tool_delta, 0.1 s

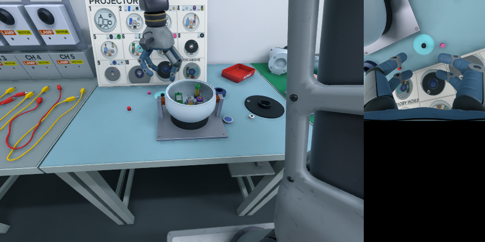R -69 230 490, 2 100 4, -95 1 30, 60, tips 18 -43 144, 18 34 135, -18 32 132, -18 -33 134. Base. Head -4 43. Camera 1071, 0 68 73, 100 0 0

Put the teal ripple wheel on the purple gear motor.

R502504532499502479490t500509488i500497495m500497498r500504496 B500500500 E499500
